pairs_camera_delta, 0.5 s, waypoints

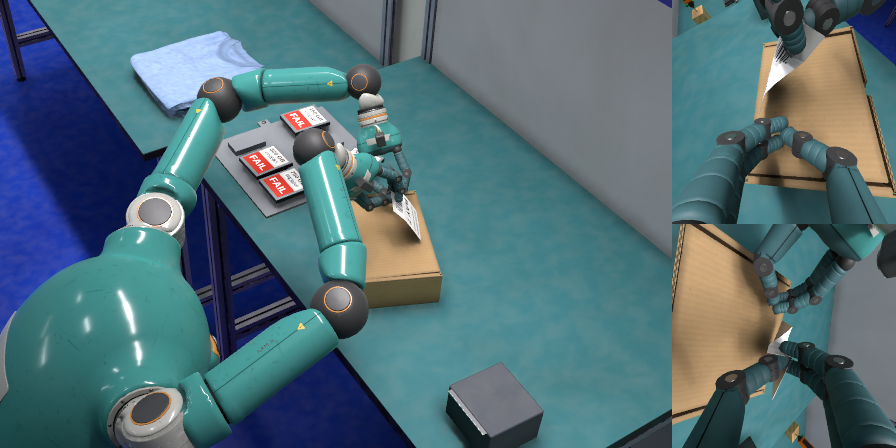R 105 -52 1779, 61 33 72, 62 -76 -18, 0, tips 0 -2 144, 12 4 144, -12 6 145. L 116 -56 1873, 26 96 7, -96 26 7, 0, tips 0 4 143, 12 -4 146, -12 -7 146. Base. Camera 1327, 2 -74 -67

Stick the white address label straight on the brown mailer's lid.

R: position x=-19 y=+4 z=+7 rotation rx=-1.4 ry=+3.9 rz=-4.2 thumb thumb_x=+0 thumb_y=+9 thumb_z=-4 index index_x=+0 index_y=-10 index_z=-5 middle middle_x=+0 middle_y=-9 middle_z=-4 | L: position x=+11 y=-15 z=-6 rotation rx=+0.0 ry=-0.1 rz=+0.0 thumb thumb_x=+0 thumb_y=+0 thumb_z=+0 index index_x=+0 index_y=-1 index_z=+0 middle middle_x=+0 middle_y=+1 middle_z=+0 | base forward=+0 left=+0 turn_left=+0.0
